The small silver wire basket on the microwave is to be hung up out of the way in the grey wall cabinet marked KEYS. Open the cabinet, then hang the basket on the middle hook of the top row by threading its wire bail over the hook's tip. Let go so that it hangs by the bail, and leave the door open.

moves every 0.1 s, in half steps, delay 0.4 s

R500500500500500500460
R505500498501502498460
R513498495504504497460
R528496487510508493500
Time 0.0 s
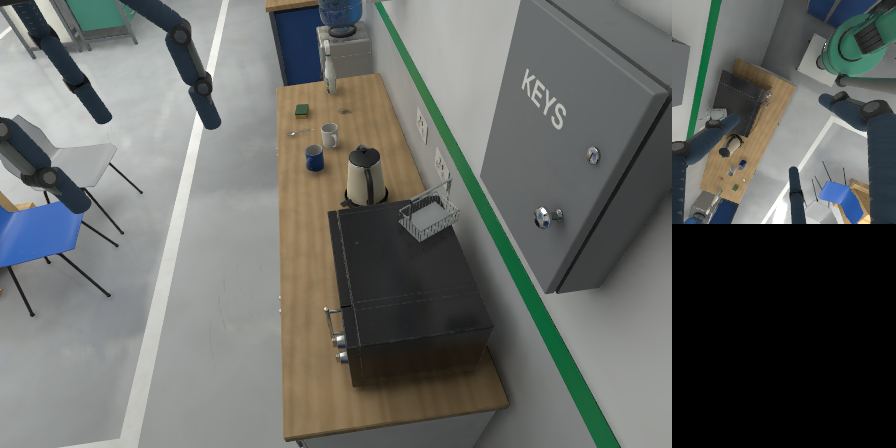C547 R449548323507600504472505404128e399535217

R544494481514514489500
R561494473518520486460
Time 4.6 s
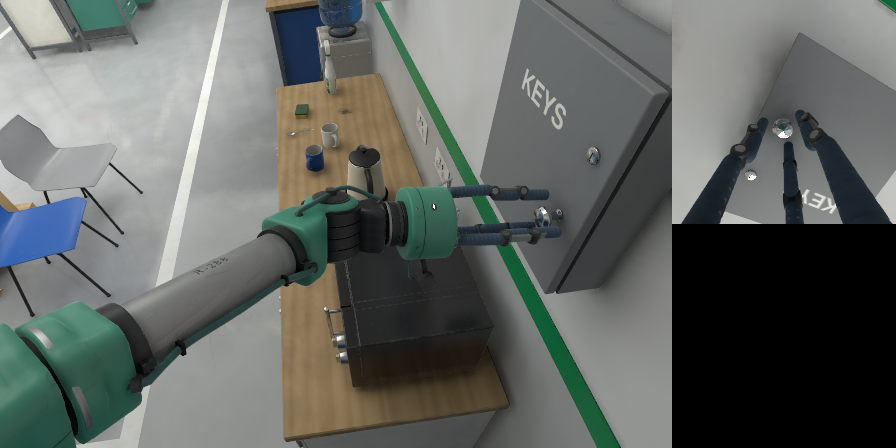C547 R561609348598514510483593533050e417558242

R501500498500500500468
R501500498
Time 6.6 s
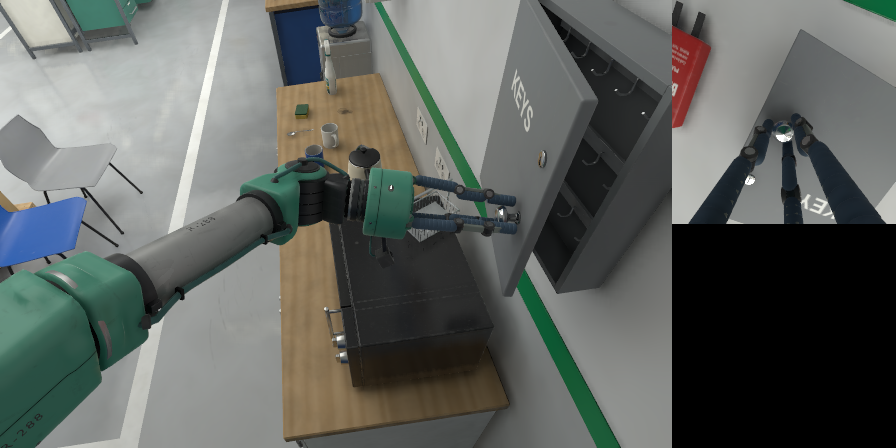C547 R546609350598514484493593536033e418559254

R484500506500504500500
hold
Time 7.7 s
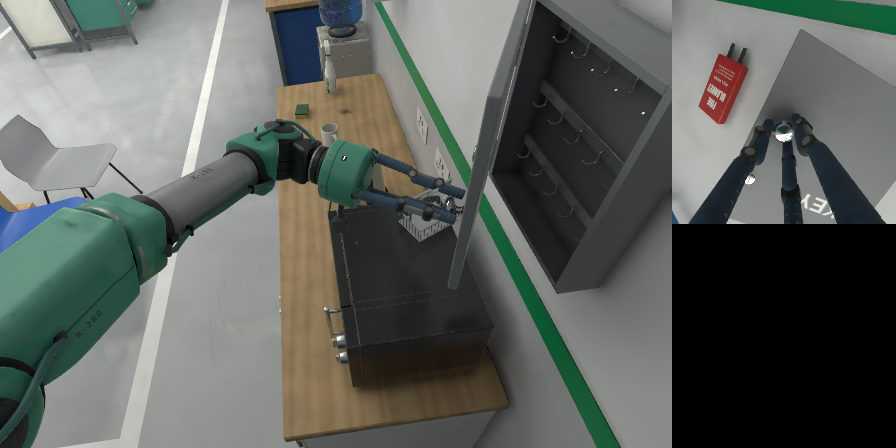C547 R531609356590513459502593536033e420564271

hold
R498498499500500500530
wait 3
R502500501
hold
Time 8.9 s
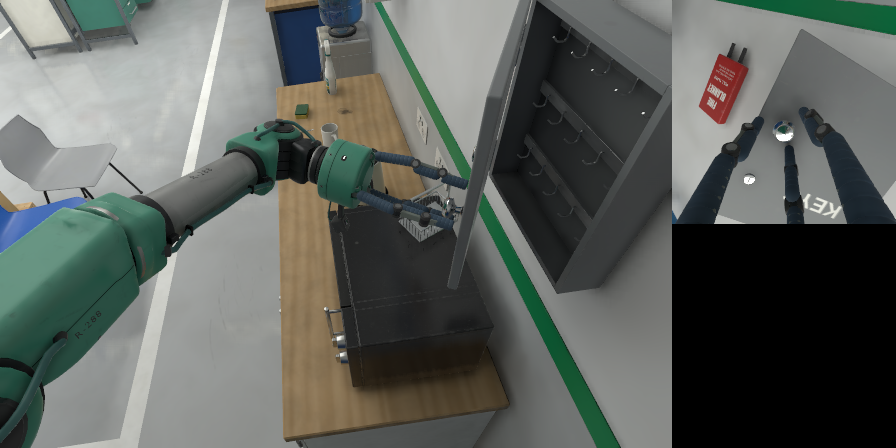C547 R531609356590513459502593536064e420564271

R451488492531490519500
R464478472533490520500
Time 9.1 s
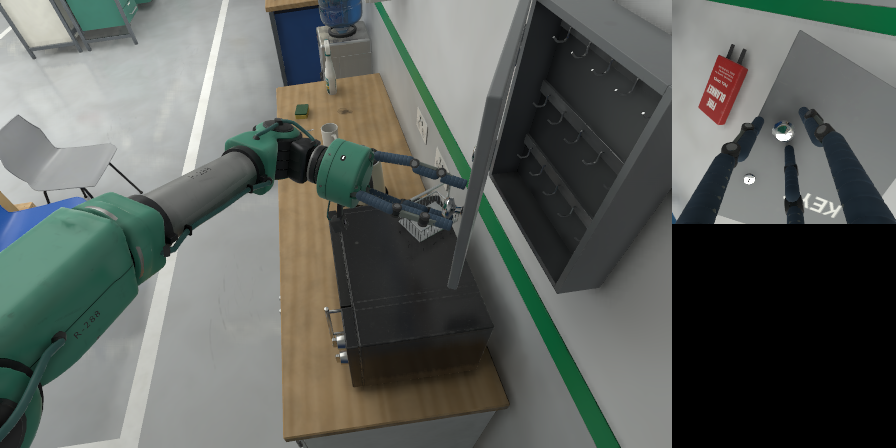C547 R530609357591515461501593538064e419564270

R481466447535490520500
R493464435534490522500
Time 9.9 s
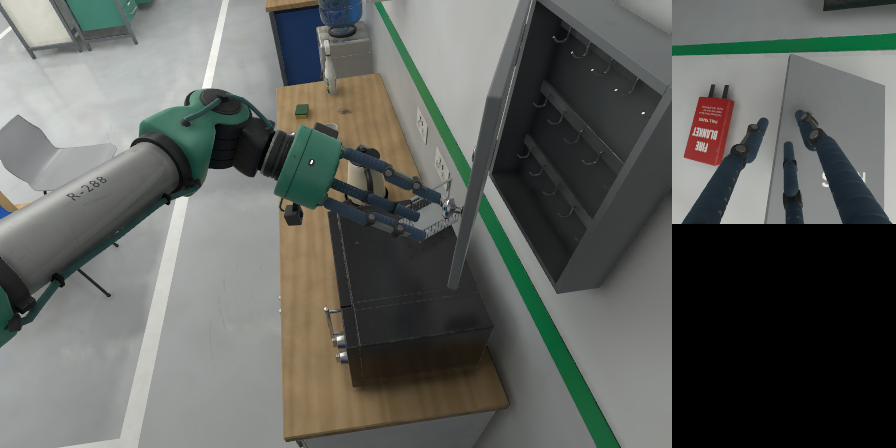C547 R518601345587547486475568569050e407552238

R571512467534492518500
R575524482534492518500
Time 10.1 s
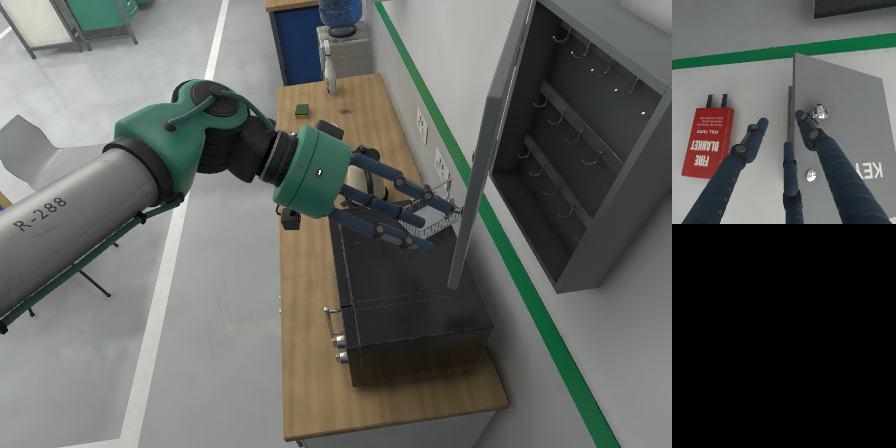C547 R520598338584555494468557575050e404550227

R573536499534490516500
R570542511534490516500
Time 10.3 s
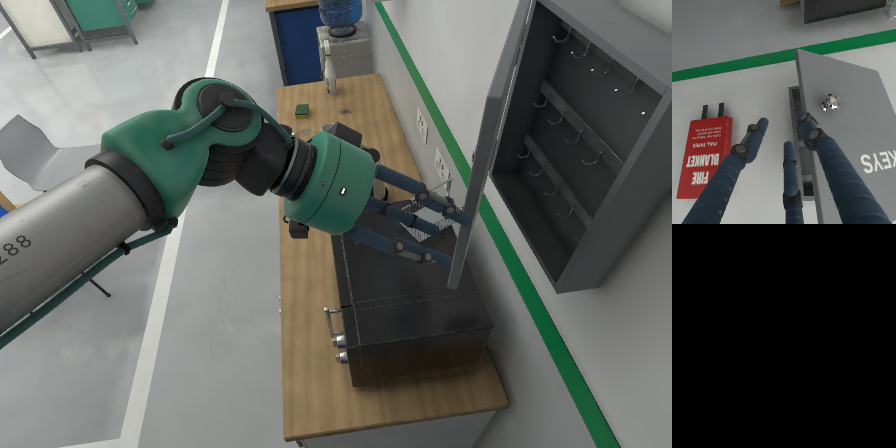C547 R524596331579561504462545581050e400549219

R562550524535490514500
R555554534535490514500
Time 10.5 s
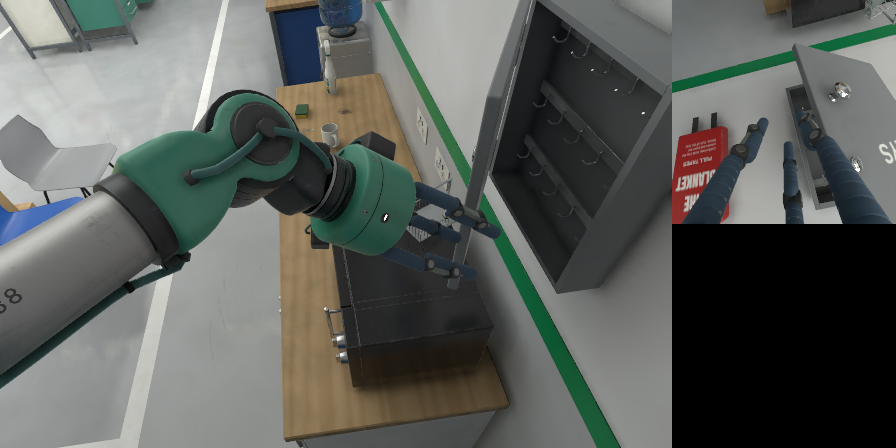C547 R531597327575565514456532584050e398549216

R540556538533490513500
R527550541531492510500
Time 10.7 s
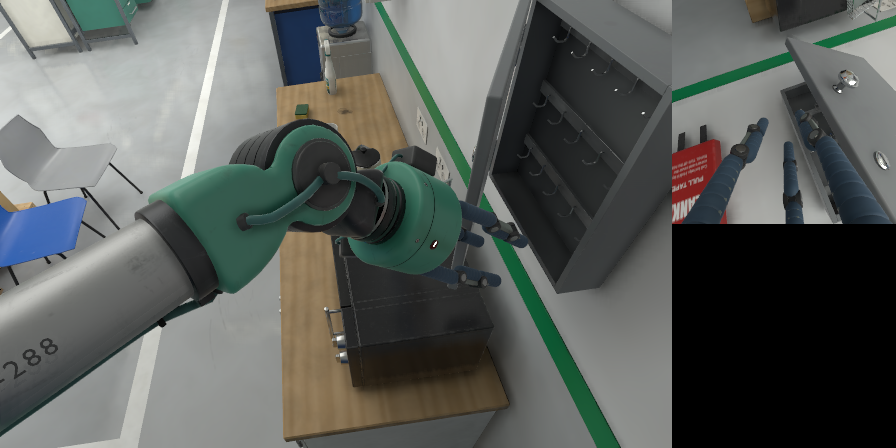C547 R539600326570567525452518586050e398548217

R513540535525494507500
R504526524515494505500
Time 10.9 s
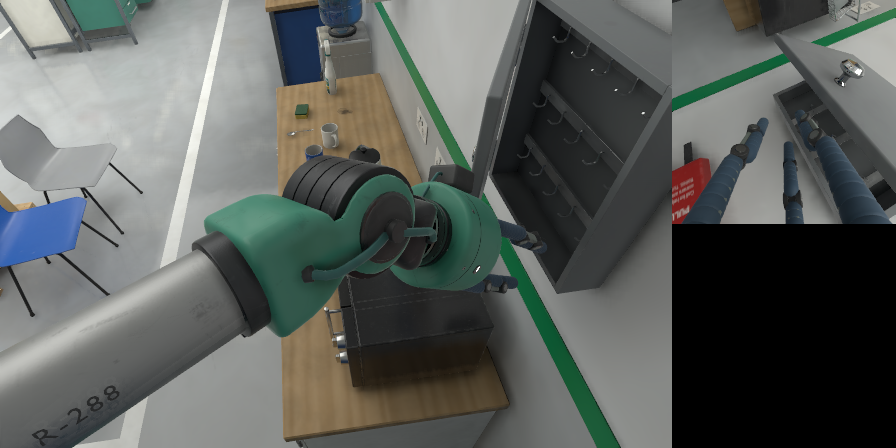C547 R546605329565567536448505585050e401548219

R499514513507496503500
hold
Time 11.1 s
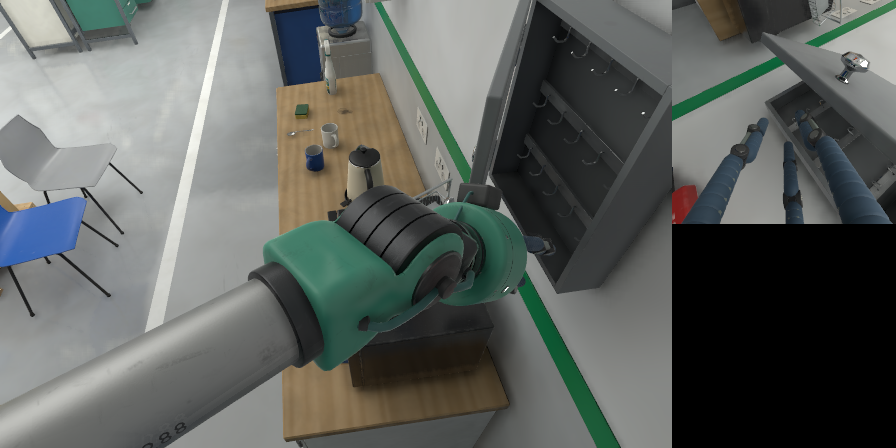C547 R550610332560565546446492583050e404549222

hold
hold
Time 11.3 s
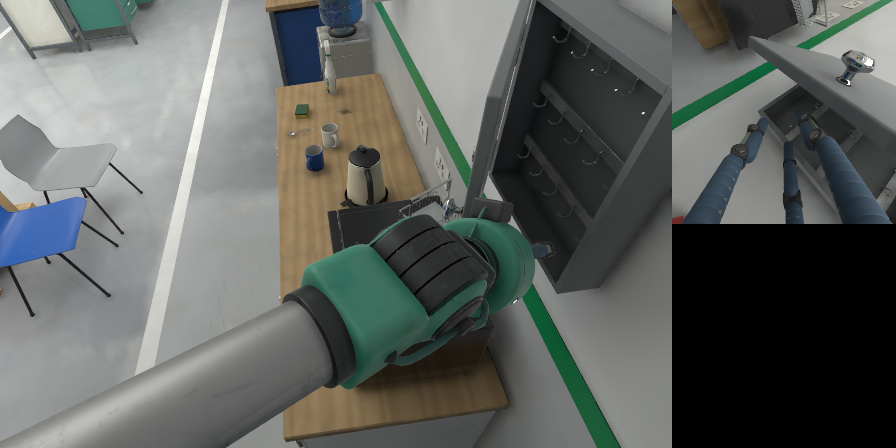C547 R552614336558562553445482581050e407550223

R492500503
R481502507
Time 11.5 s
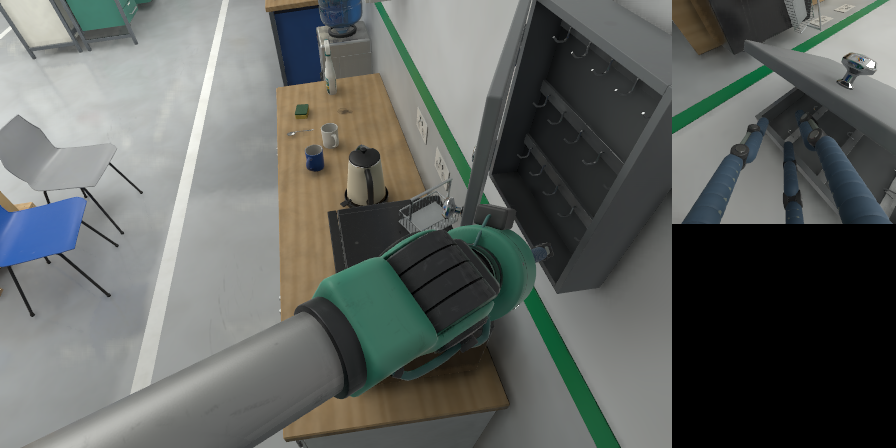C547 R553616337556561556444479580050e408550224

R463502514500502500500
R449506520500504500500
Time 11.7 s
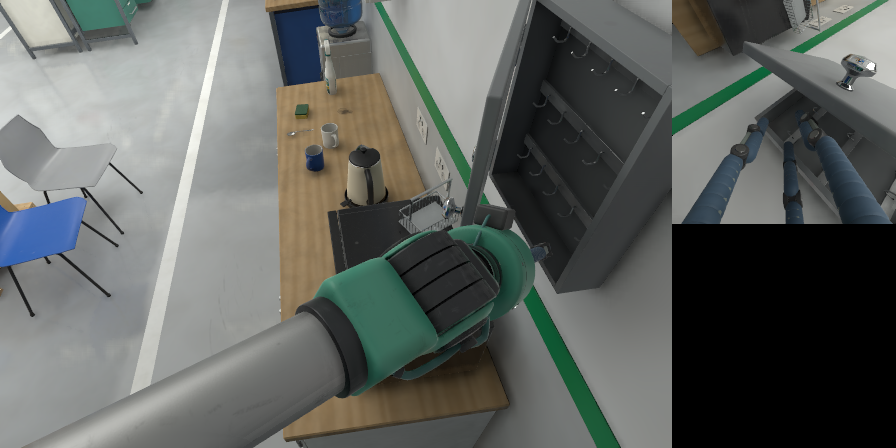C547 R552616337556561556444479580050e408550224

R434508529501504498500e472500480
R424510535501504498500e471502478
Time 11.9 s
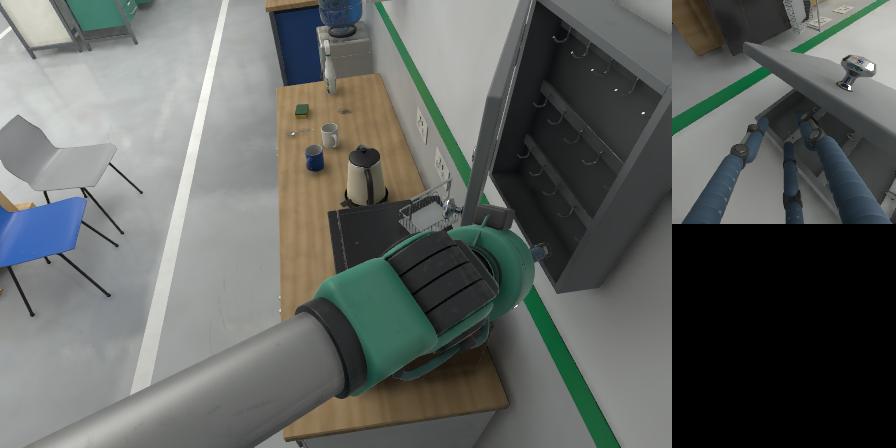C547 R552616338556561556443479580050e408550223

R414512542500504500500e474504479
R412514552500506500500
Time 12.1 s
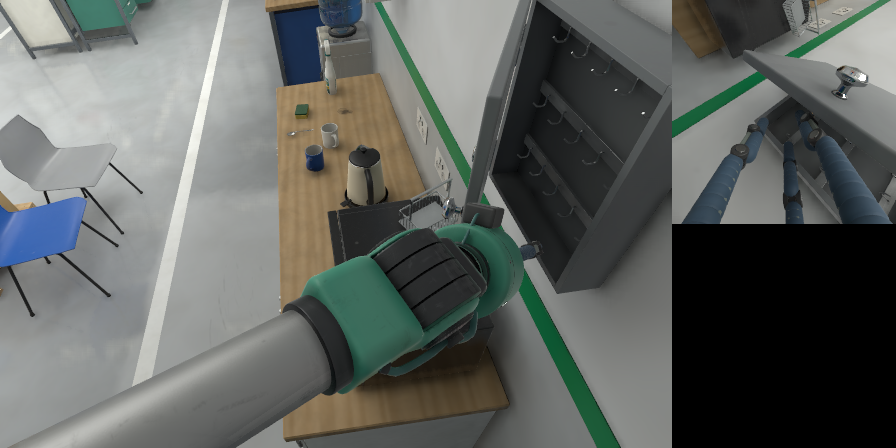C547 R549616339556561556444479580050e406550222

R412520561500506500500
R413518568501506498500
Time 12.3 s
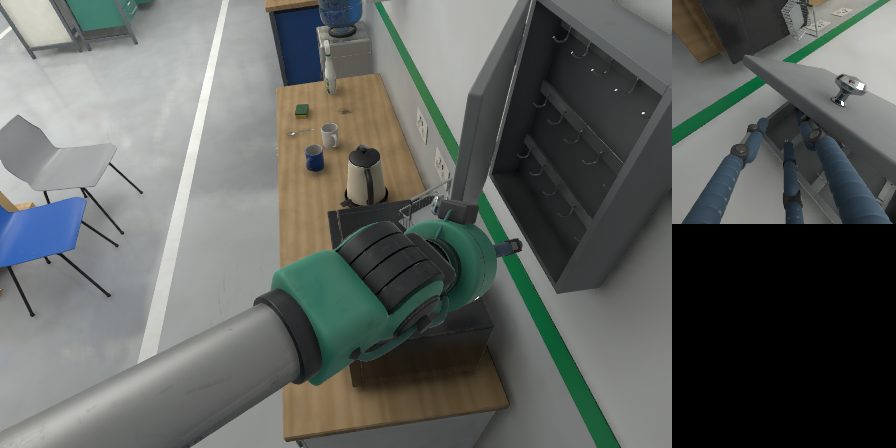C547 R542617342558561555445479581050e403550221

R422518574503506499500
R427520581503506499500
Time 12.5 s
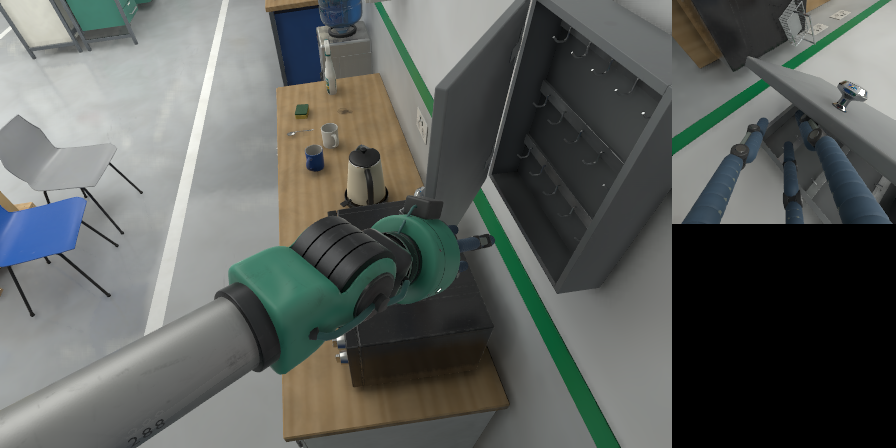C547 R533618346559560554446479582050e400550218

R434518584502504501500
R442518588502504501500
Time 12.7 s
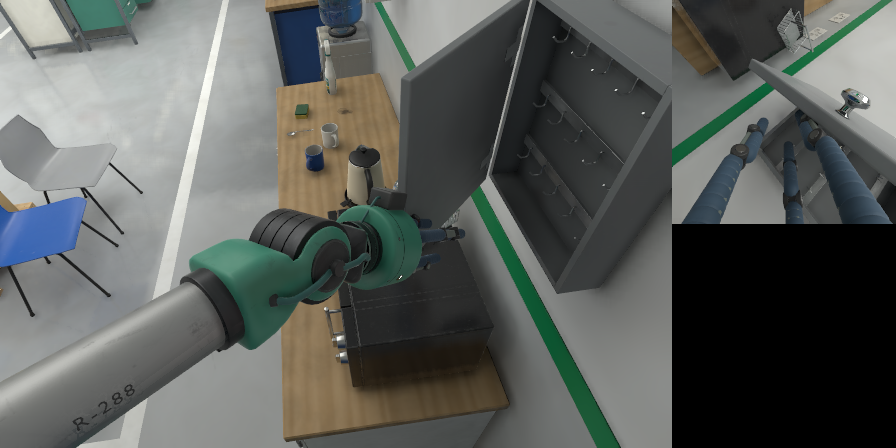C547 R524620352561560552448480583050e399551217

R453516586503506499500
R461518583
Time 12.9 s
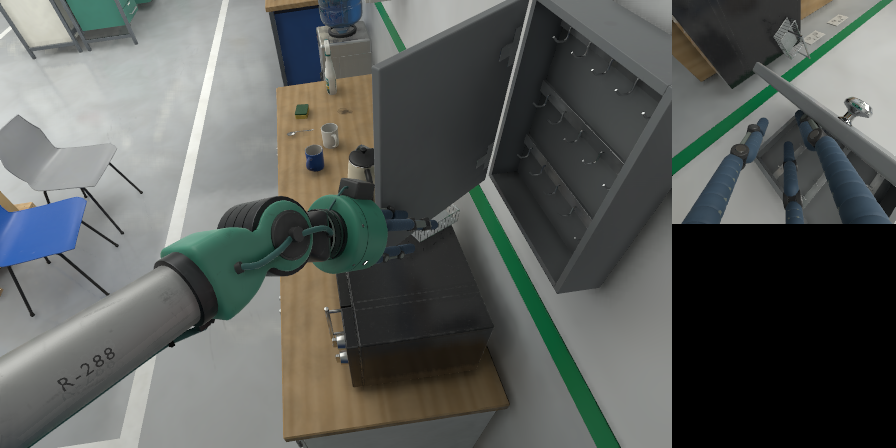C547 R516622359562559551450480584050e400554218

R470516579503504499500
R479512570503504499500
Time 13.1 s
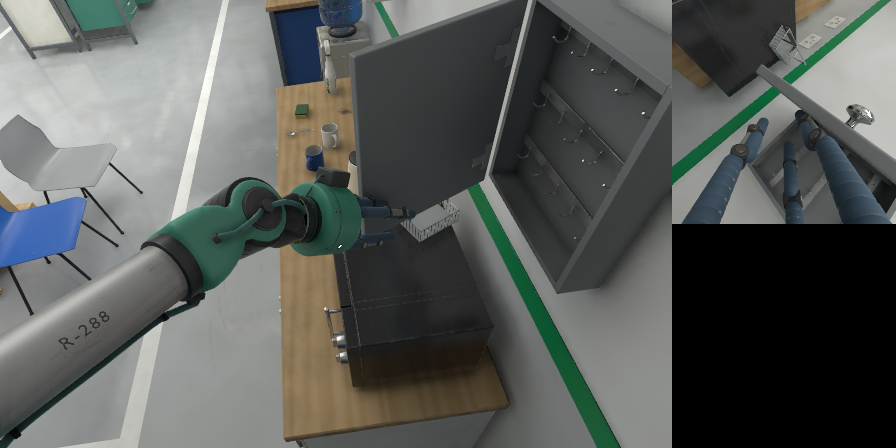C547 R509624368564559550452480585050e401556221

R484510559
R489508548501502498500
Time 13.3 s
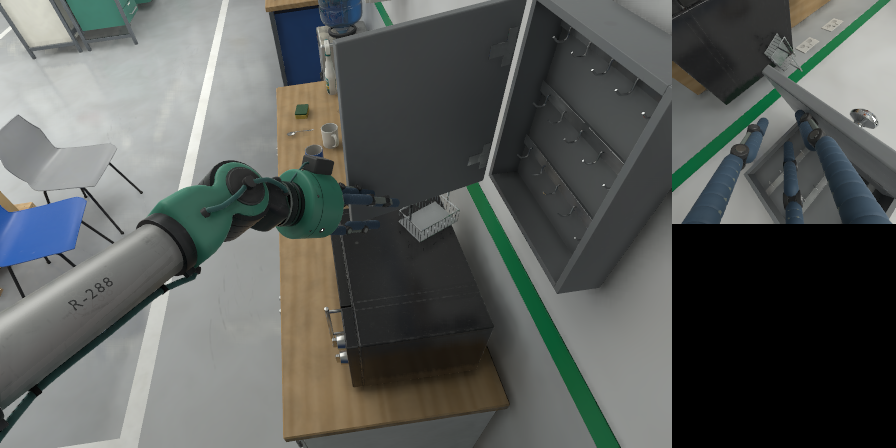C547 R504626377565559548454479587050e404558227

R494506532
R495504520
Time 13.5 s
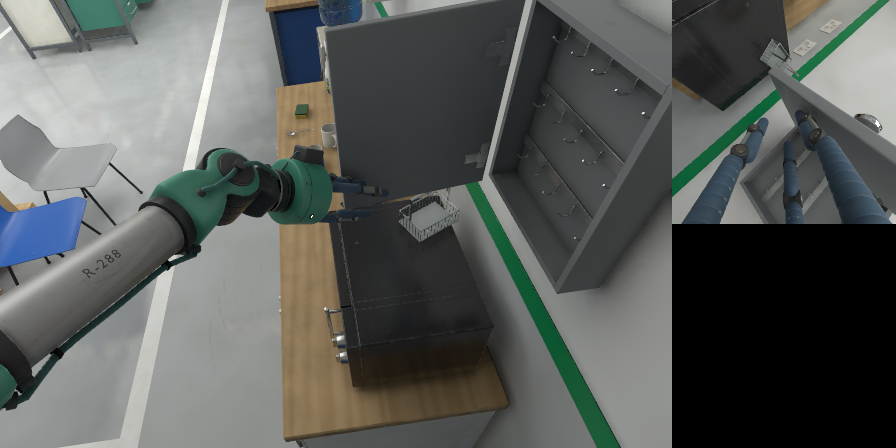C547 R500627386566558547456479587050e406560234

R498500508
hold
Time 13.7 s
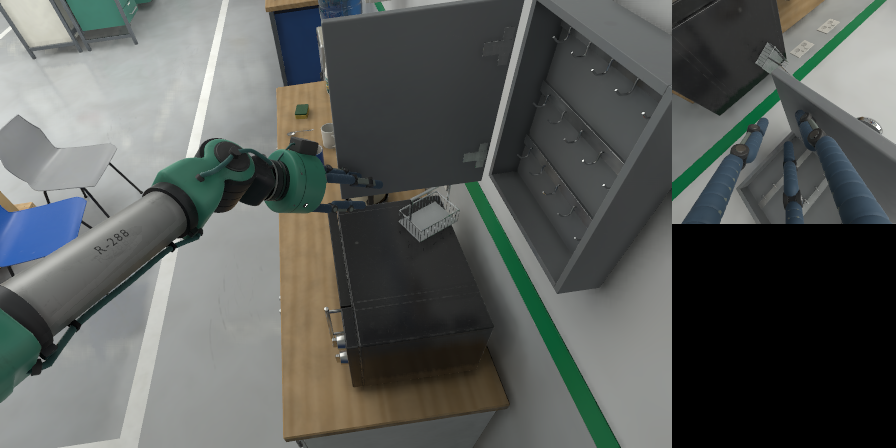C547 R499629392567558547457479588050e407561239

hold
hold
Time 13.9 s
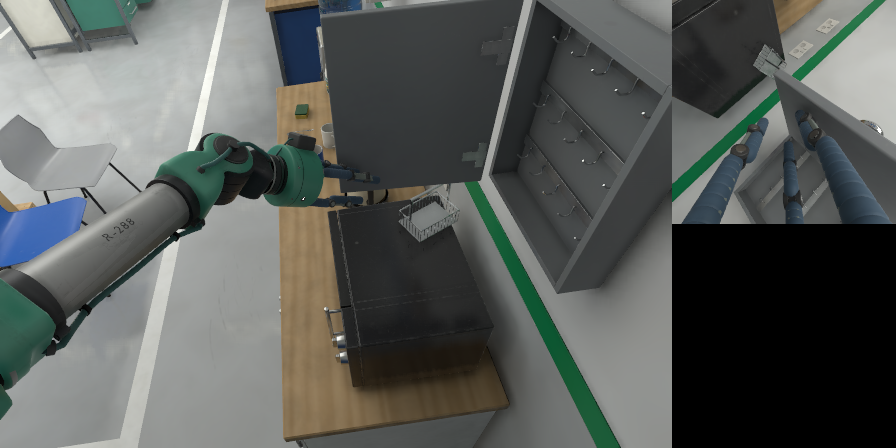C547 R498629396568558546458479588050e408562243

hold
hold
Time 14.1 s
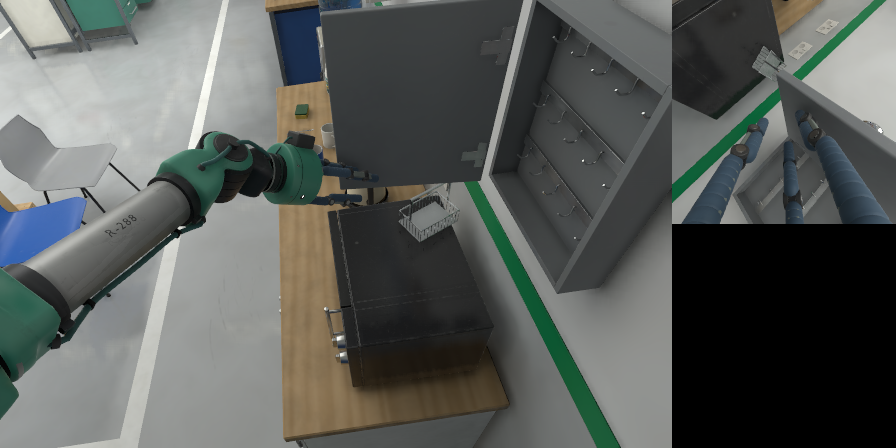C547 R498629397568557546458479588050e408562244

R508504493501502498500
R517512483501504498500
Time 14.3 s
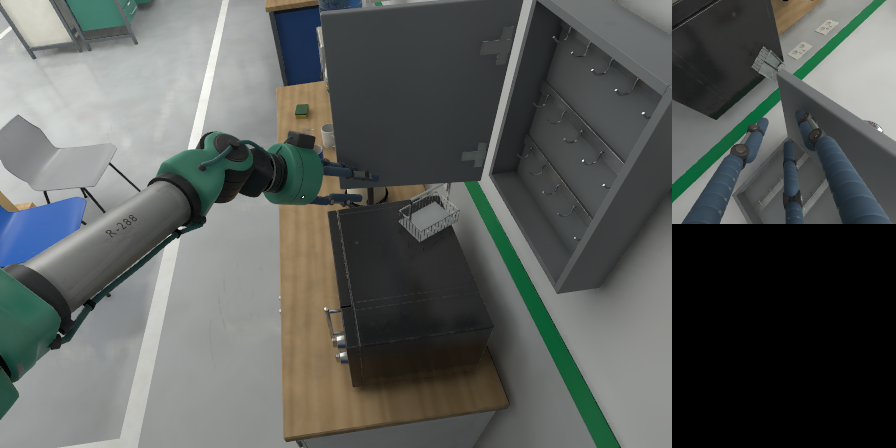C547 R498630397568557546457479588050e408562244

R523528473500508496500
R530544470500514491500
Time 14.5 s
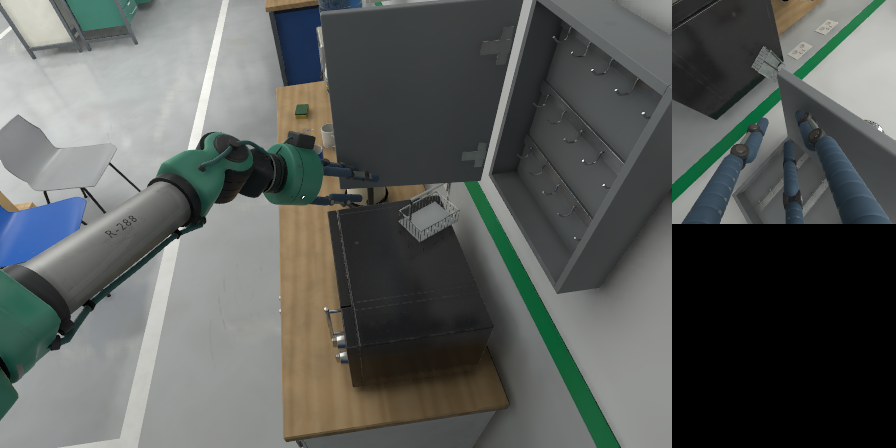C547 R498629397568557546457479588050e408562244

R526570472499518488500
R518586484500520487506
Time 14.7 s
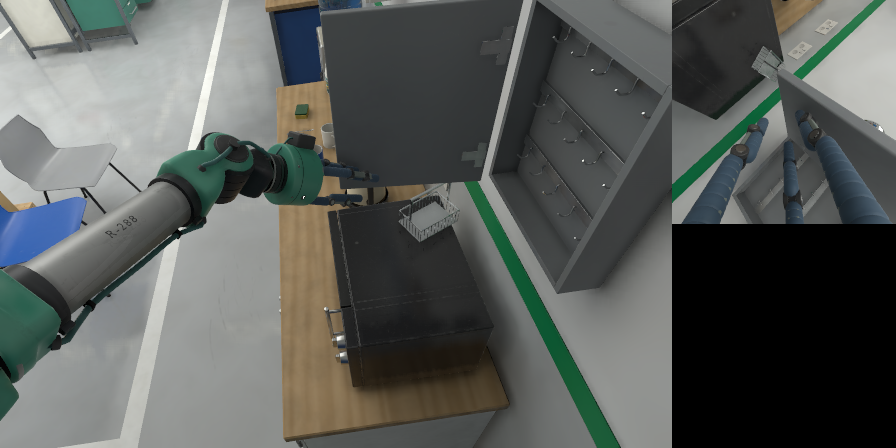C547 R498630397568557546458479588050e408563244

R505598503500520487500
R497598521498522486500
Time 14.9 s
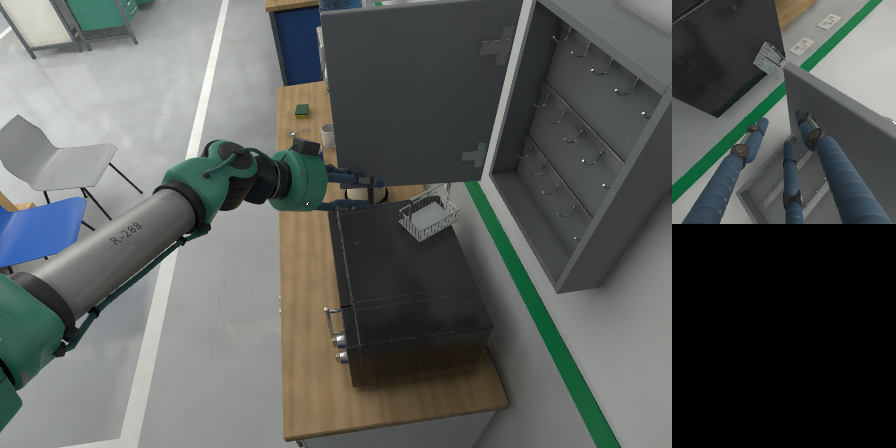C547 R501632394570556545460479589050e408564243

R492596536497524488500
R491590547496524489500
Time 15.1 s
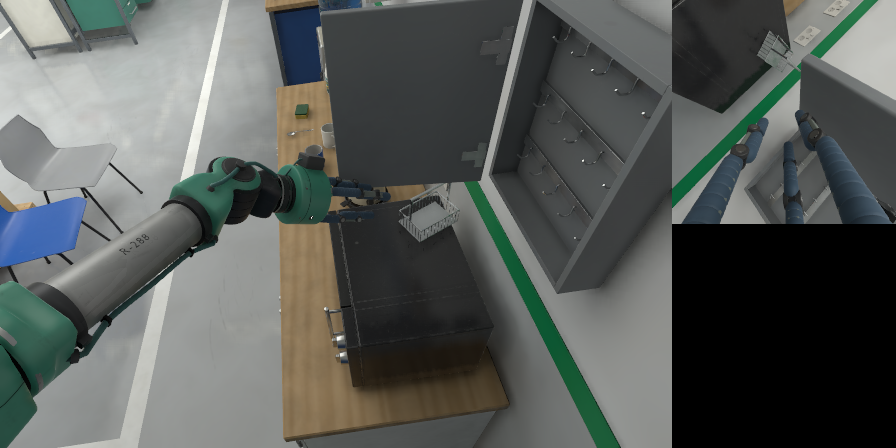C547 R504639391575553540464481592050e409567245

R492578549495522491500
R497564549495518491500
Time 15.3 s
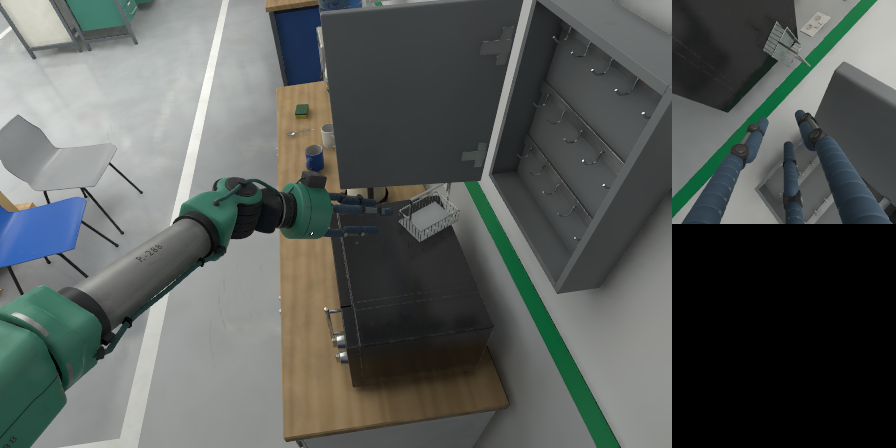C547 R505649391580550534470483594050e409572249

R500556548497516492500
R503550546496516494500
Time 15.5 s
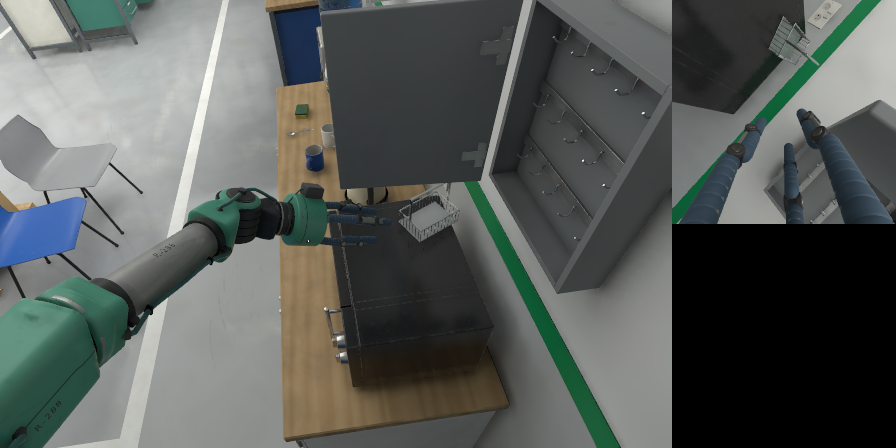C547 R504659394584547527478485596056e411578259

R505546546495516496500
R508540550495516496500
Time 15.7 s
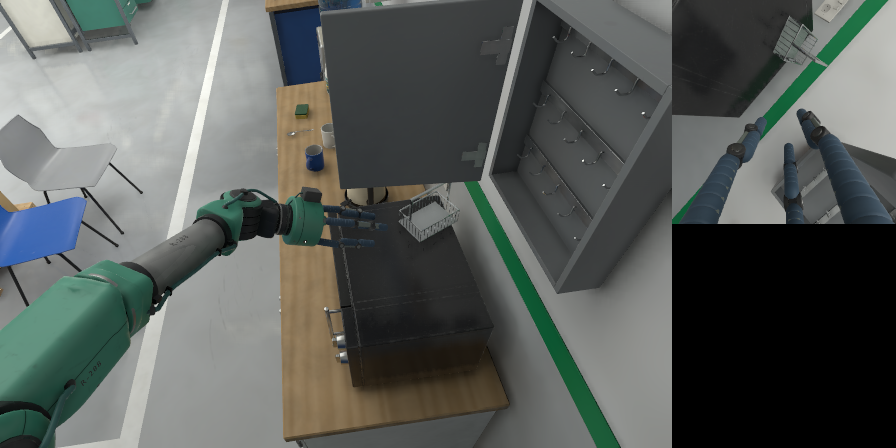C547 R503668399588545519486488598056e412584271

R509536546497516496500
R512534545497516496500
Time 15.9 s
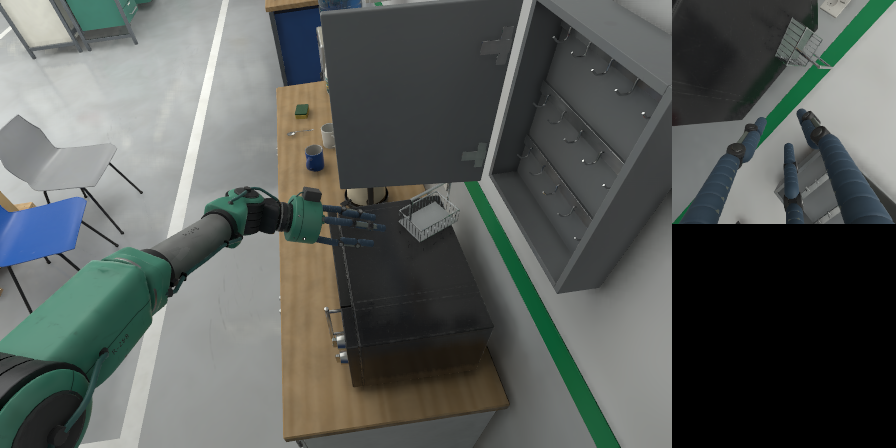C547 R503673404590542512491489599056e413590281

R514532546496514498500
R514530546496514498500
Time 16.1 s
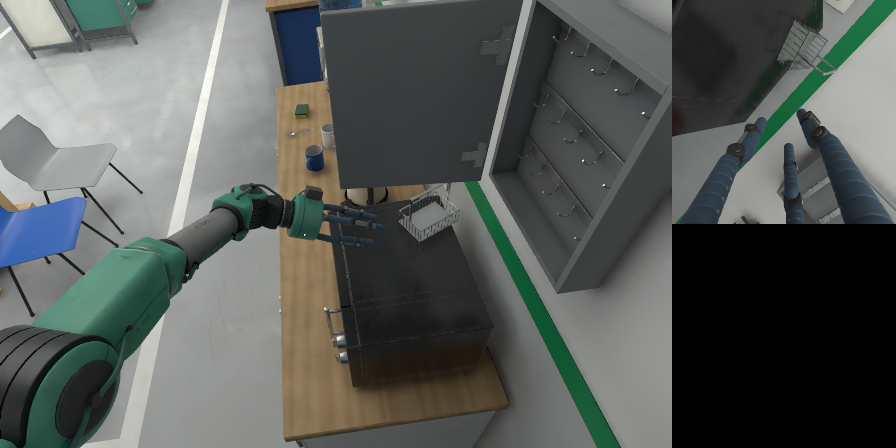C547 R504678409591541506498491600056e414596290

R516526543496514498500
R516522541498514499500
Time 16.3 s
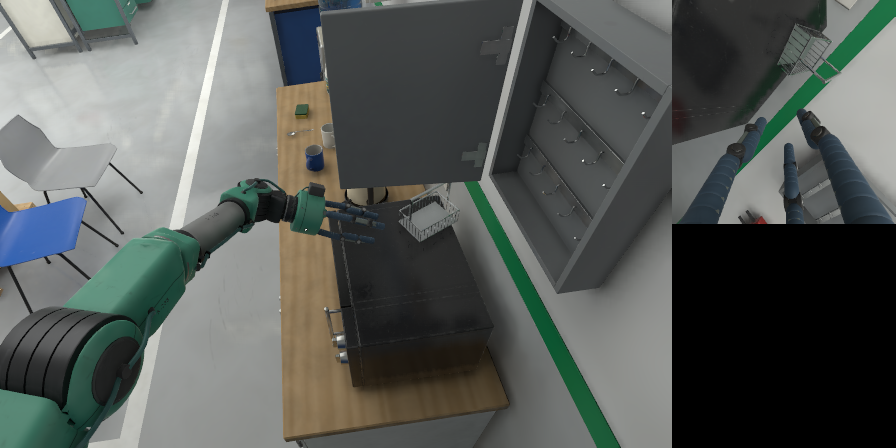C547 R505682414592540499504493600056e415602299

R518522542498514499500
R518520542498512499500
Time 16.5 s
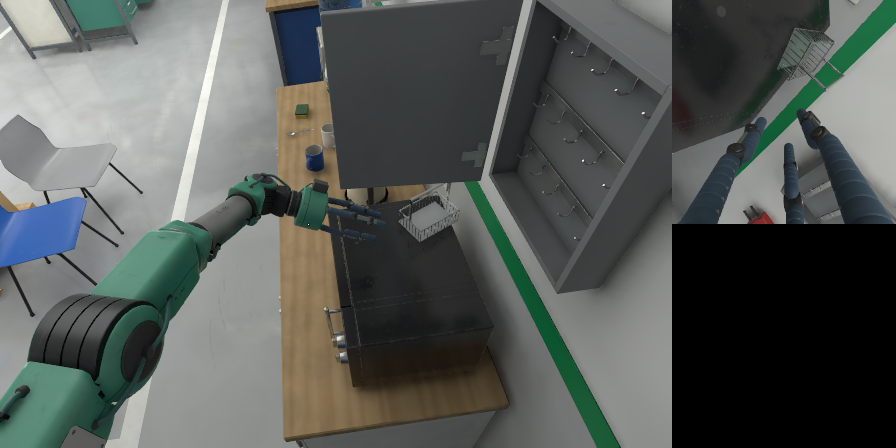C547 R506686419592540494510494599056e416608307

R517520539497512501500
R519514535499512502500
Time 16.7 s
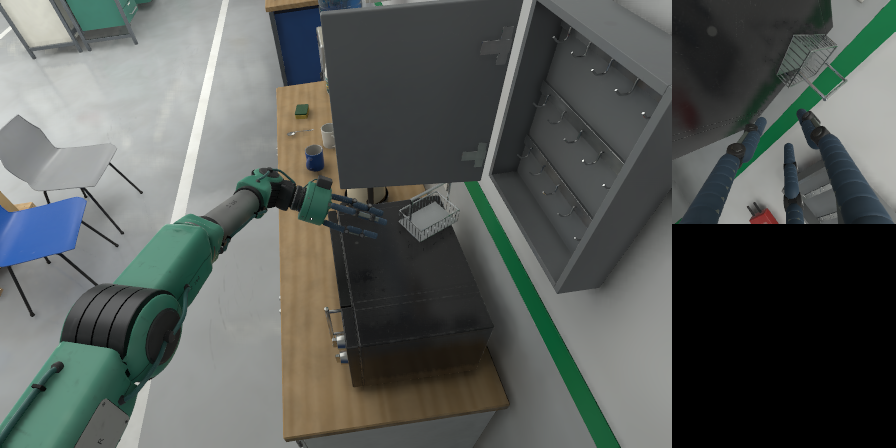C547 R507689424591539488515495599056e418615315

R519514535499512502500
R519514535499510502500
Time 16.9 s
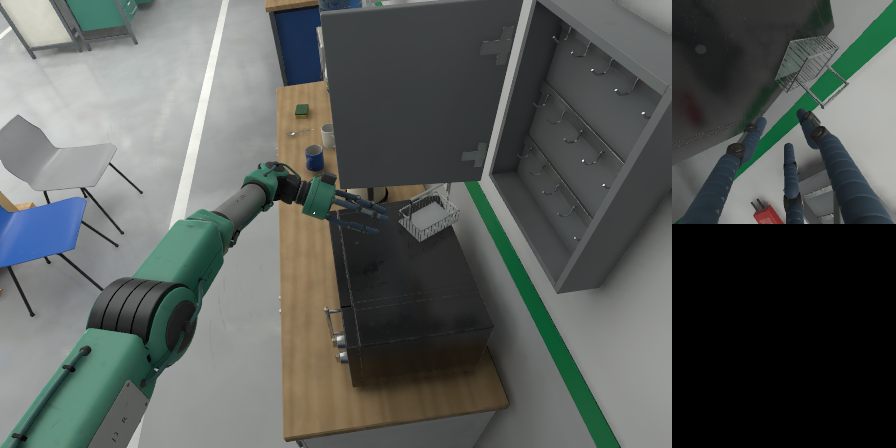C547 R509691428590539483521496598056e420621322

R516512532497510501500
R515510529500510500500
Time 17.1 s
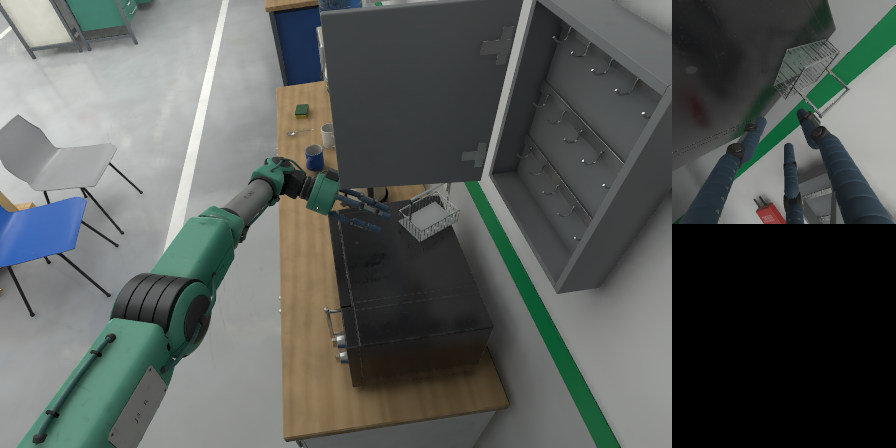C547 R511693432589540478525497597056e421628328

R514510526500508500500
R512506521500506500500
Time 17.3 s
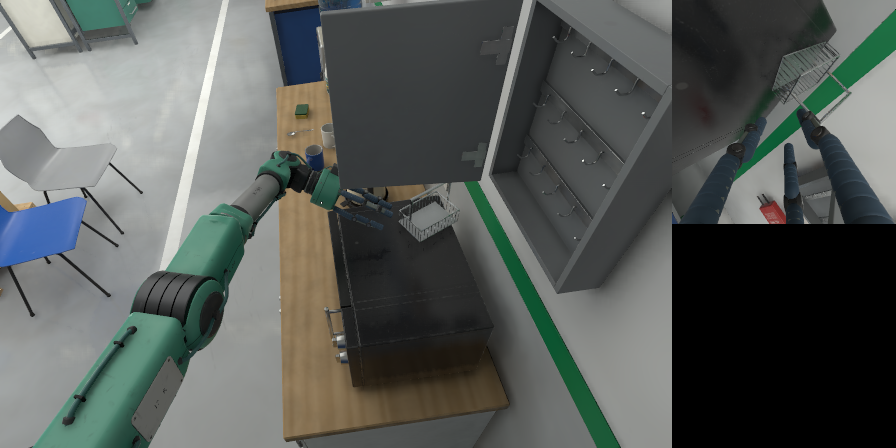C547 R513695436587540473530498595056e423635334

R509504513500504500500
R506502507
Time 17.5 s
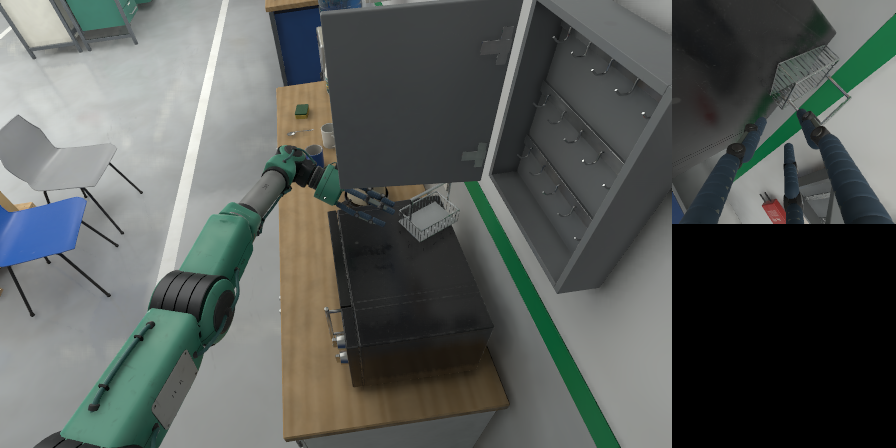C547 R515696439586541469534499594056e425642339

hold
Re500478504
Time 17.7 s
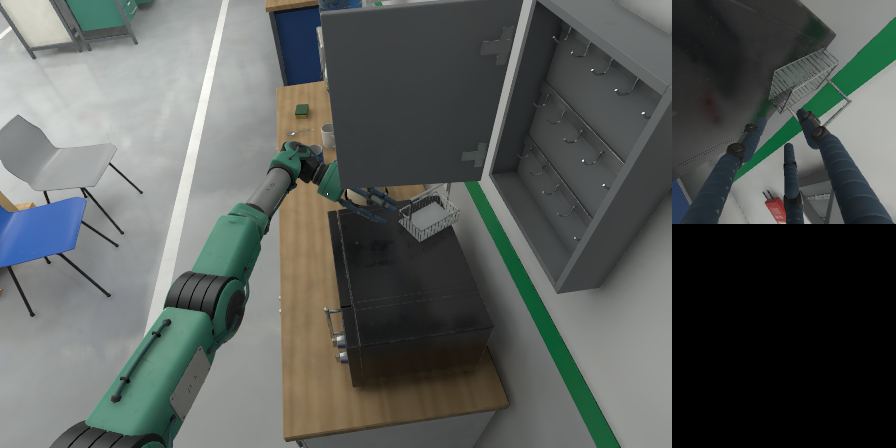C547 R516697442585541466537499593056e427649343

R500500500e499482502
Re500488500
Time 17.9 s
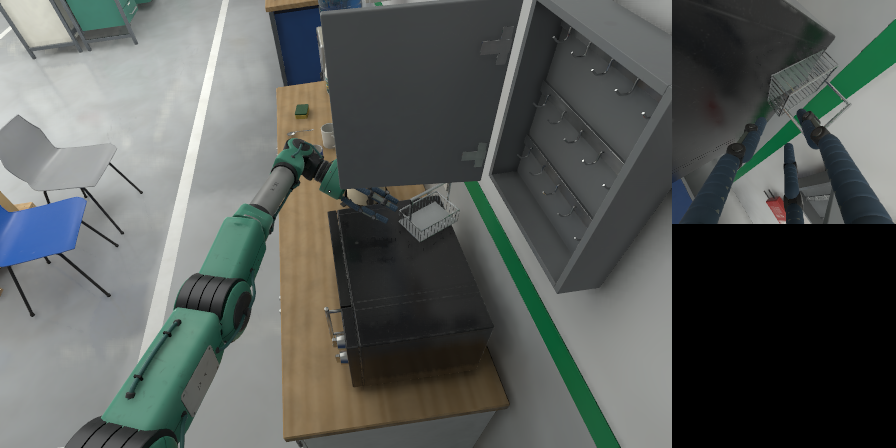C547 R517698444584542465539499592056e428654346

hold
R503504499
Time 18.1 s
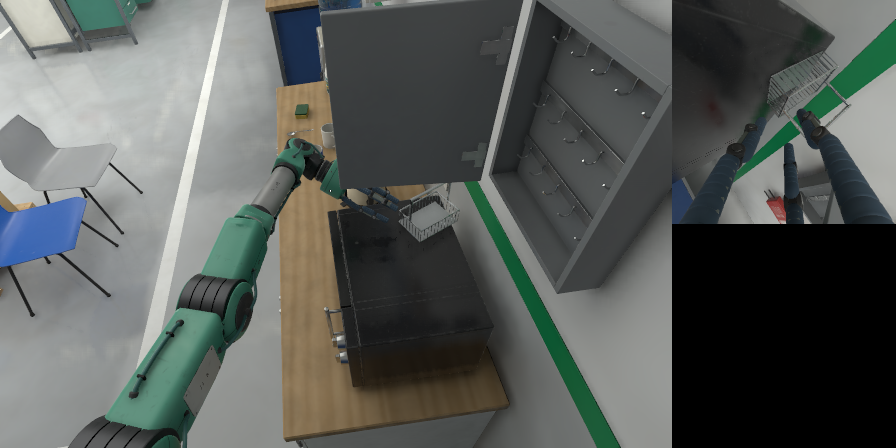C547 R518698444584542465539499592056e428655346

R510504498
R523508493499502502500
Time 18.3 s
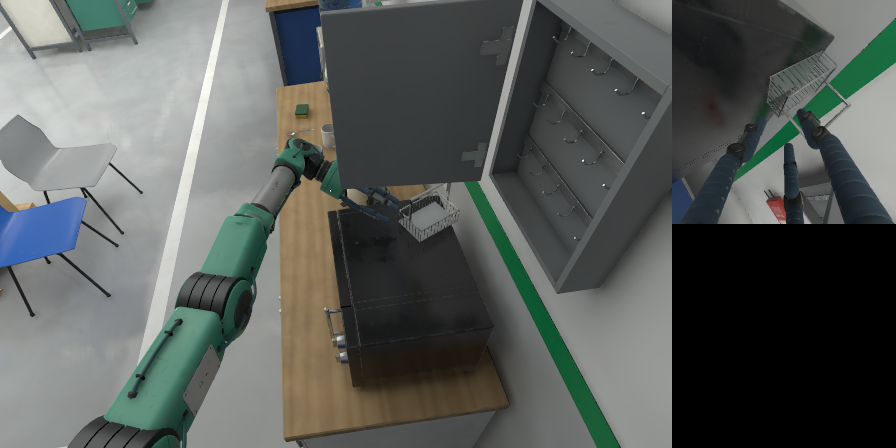C547 R518698444584541465539499592056e428653346

R536516488497504501500
R546522486497506501500
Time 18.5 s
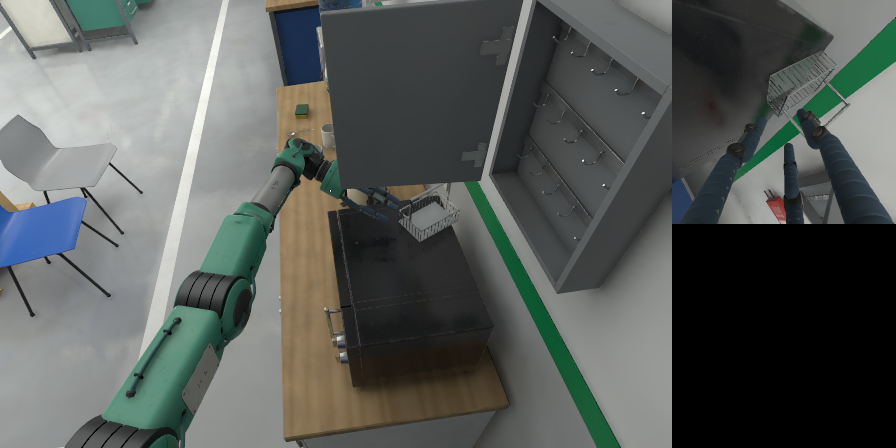C547 R518698444584541465539499592056e428653346

R546522482500506500500
R542518482
